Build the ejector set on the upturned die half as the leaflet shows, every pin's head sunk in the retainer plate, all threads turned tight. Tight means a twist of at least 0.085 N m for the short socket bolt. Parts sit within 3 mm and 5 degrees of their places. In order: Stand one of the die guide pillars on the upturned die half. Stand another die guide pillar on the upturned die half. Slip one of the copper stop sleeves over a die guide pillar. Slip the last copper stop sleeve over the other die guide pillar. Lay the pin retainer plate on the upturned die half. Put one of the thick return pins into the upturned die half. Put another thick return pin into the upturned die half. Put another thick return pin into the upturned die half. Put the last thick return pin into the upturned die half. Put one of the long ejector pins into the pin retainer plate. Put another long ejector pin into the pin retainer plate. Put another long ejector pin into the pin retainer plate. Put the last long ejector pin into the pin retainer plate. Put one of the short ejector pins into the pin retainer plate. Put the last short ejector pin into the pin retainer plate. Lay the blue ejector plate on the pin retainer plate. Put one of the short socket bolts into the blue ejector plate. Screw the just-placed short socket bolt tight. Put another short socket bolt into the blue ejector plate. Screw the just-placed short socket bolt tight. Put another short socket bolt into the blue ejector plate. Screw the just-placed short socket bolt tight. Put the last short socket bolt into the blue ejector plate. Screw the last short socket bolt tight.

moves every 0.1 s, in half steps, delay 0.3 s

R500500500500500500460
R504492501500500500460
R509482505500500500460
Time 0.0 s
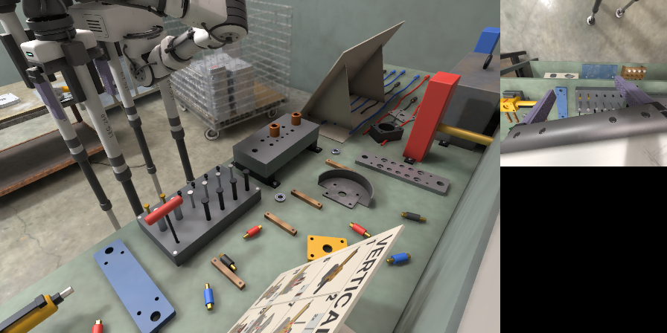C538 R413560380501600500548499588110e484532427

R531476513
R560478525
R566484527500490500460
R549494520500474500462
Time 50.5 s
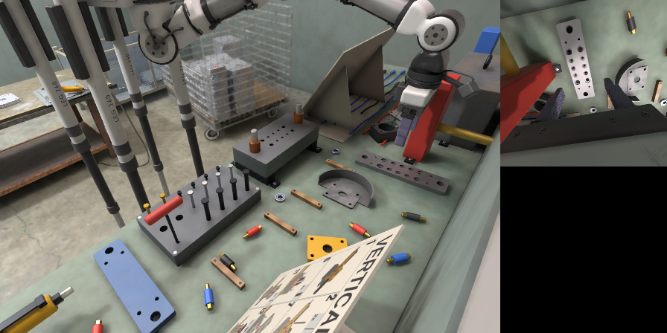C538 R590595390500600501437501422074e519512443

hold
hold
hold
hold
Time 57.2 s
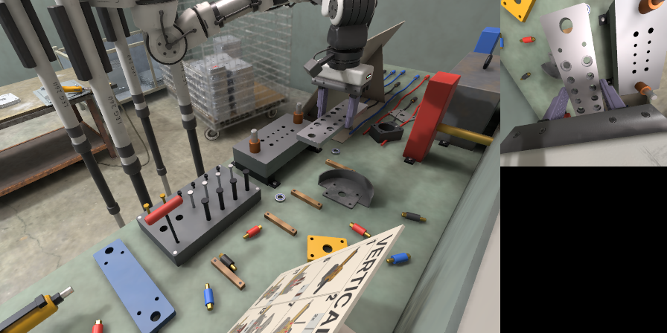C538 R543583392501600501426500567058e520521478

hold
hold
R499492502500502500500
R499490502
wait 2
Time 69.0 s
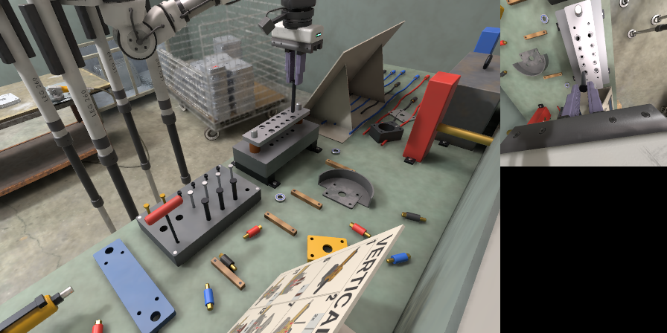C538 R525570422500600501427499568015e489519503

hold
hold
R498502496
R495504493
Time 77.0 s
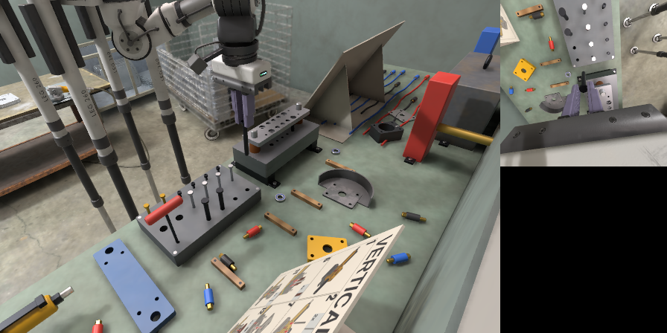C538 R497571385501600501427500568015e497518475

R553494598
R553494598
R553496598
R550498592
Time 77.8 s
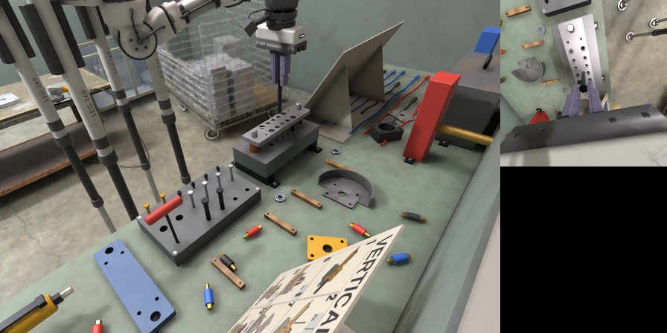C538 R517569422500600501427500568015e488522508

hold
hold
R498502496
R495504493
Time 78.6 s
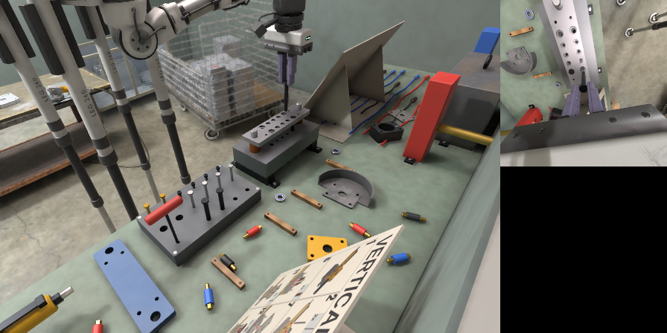C538 R519573427500600501427500568015e487524510

R498508496
R498512499
R500514500
R502518501
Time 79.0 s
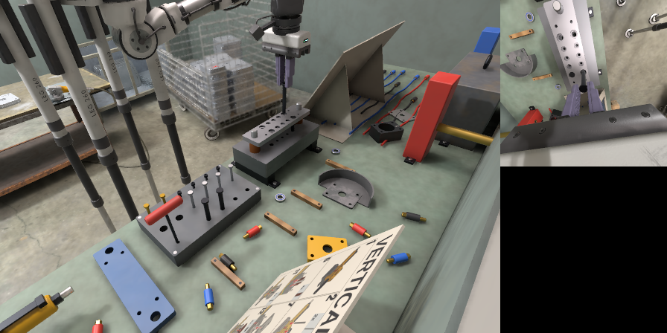C538 R518574426500600501427500568015e487524510

R502530501
R500544500
R500552500
R502552501
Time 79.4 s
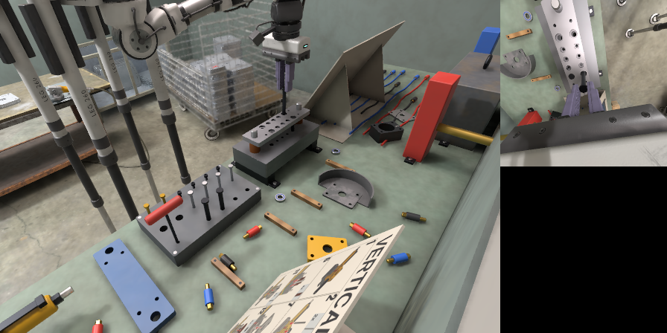C538 R518579426500600501427499568015e488526510

R502552501
R500548500
R500536500
R500520500
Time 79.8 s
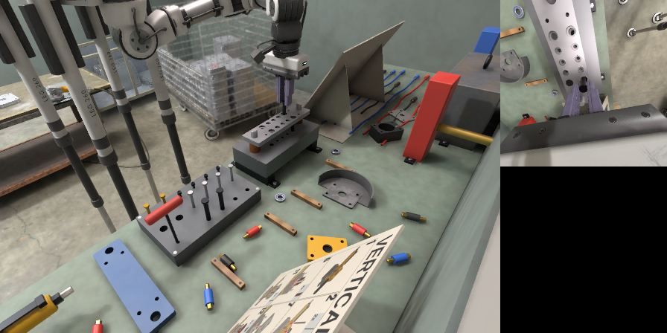C538 R518589426500600501427499568015e489531511

hold
hold
hold
R500500500501500498512
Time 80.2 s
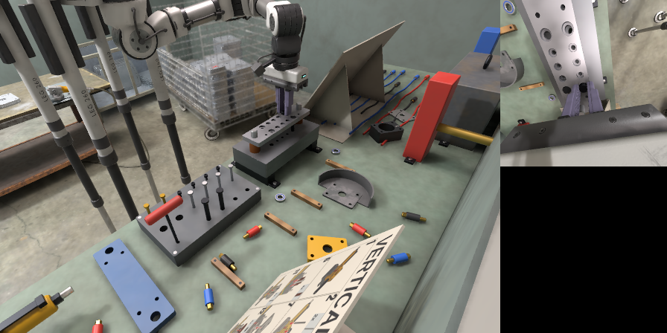C538 R518594426500600501427499568015e489534511

hold
R500500500500500500500
hold
hold
hold
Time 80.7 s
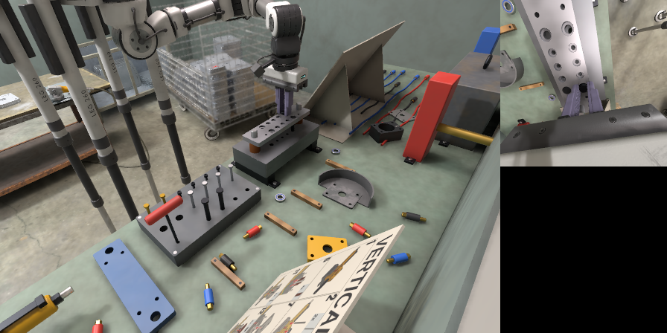C538 R518594426501600502427500568015e489534511

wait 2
R498488496
R497476485
R489472454
R482478422
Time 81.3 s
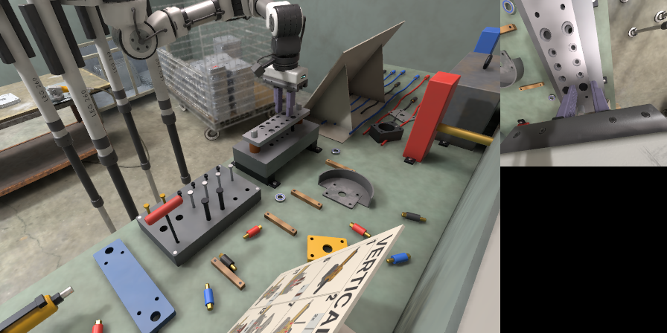C538 R518592426501600501427500568027e489533511

R476490398
R474498389
R468504386
R463504390
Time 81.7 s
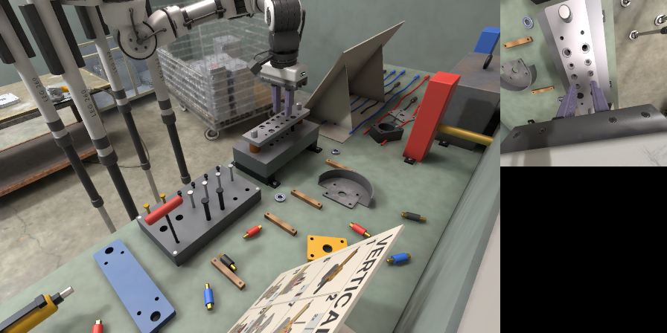C538 R514589409501600502427499568027e494530499

R454506393
R445504395
R434504402
R427504409
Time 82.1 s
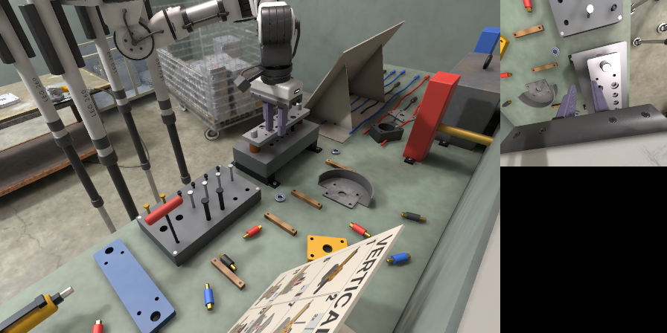C538 R508590390501600502427499568027e499530479

R421504414
R417506419
R419510426
R429518435
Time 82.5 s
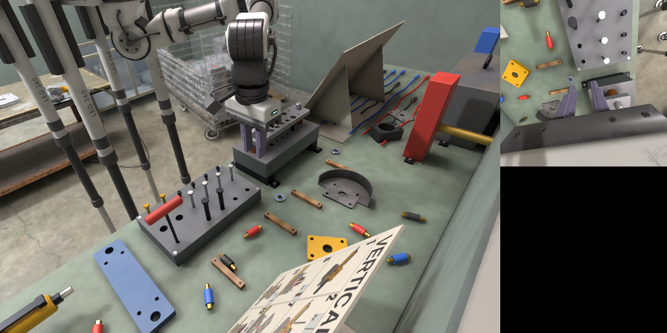C538 R491591368501600502427500568027e500529459

R452524457
R478528479
R495518493
R498508499499500502500
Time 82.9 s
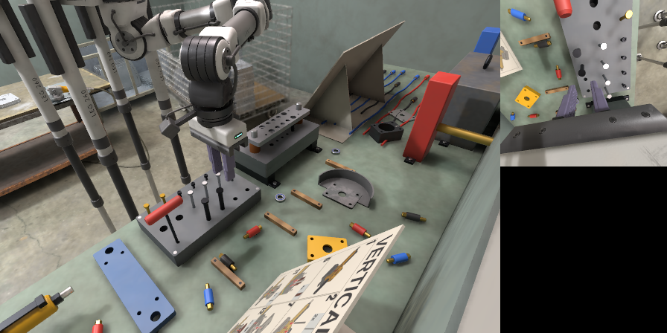C538 R479595357502600502427500568027e498530444

hold
hold
R502510501
R500522500
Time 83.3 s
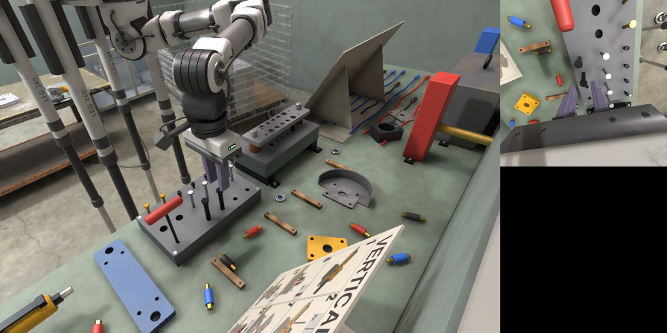C538 R479596356501600501427500568027e498532444

R500528500
R501522498
R500512500
hold
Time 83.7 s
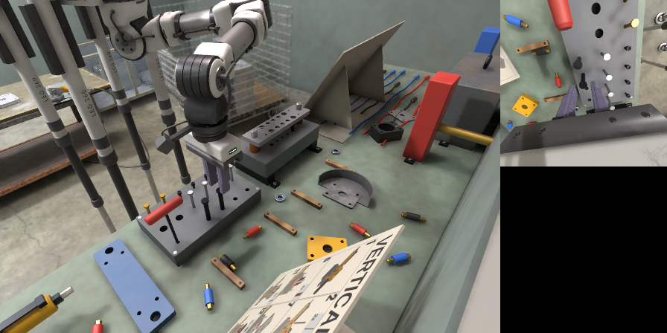C538 R479600357501600501427500568027e498534444

hold
R500500500500500500483
hold
hold
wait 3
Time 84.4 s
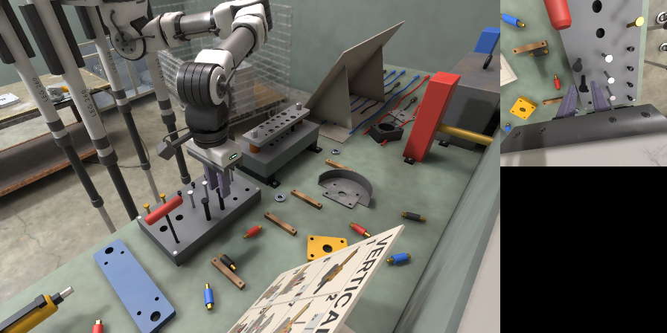C538 R479601357501600501427500568027e498534443

hold
hold
R500488500
R502472501
R502442501
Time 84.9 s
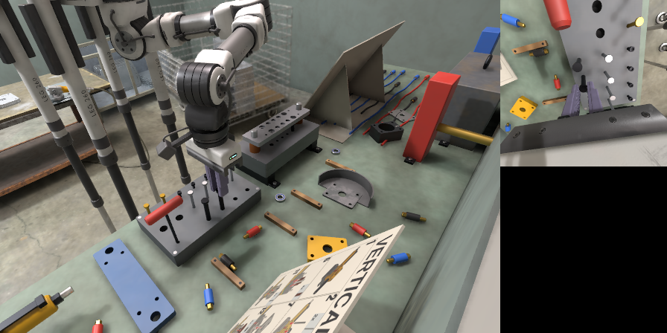C538 R479601357501600501427500568015e498534443

R503418503
R508402515
R518400528
R531412550
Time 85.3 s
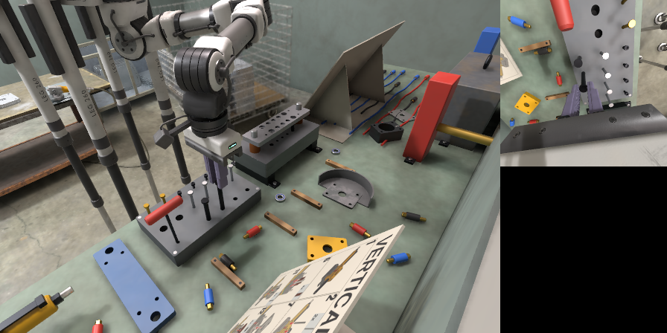C538 R479591357501600501427500568015e497529444

R544428566
R552450581
R557468588
R559484592
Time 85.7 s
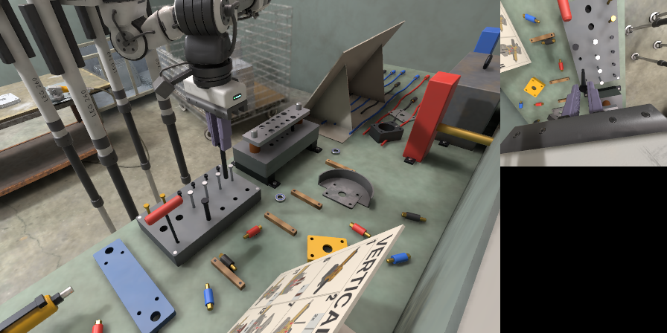C538 R485573366501600501427500568015e497521455

R560492593
R560498593
R560500593
R558504586
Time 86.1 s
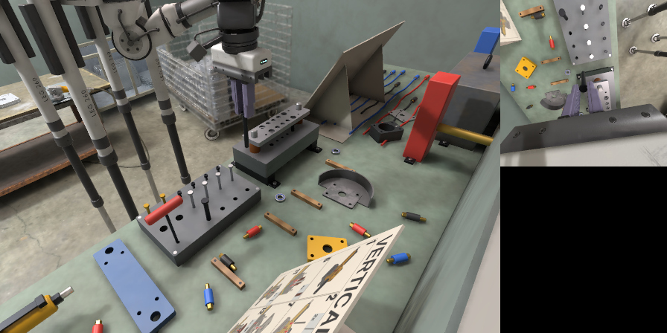C538 R496568384501600501427500568015e497520473

R550508577
R534516553
R518520528
R508516509
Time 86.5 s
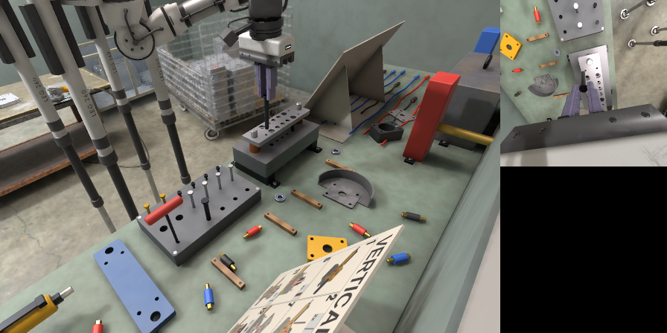C538 R508569402500600501427500568015e495523490

hold
hold
hold
R495500496
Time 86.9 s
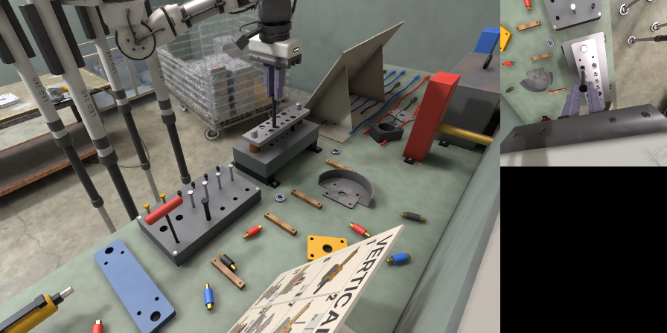C538 R510572406500600501427499568015e495525493

R494502492
R492504491503500500500
R494504492
R494504495
R495504496
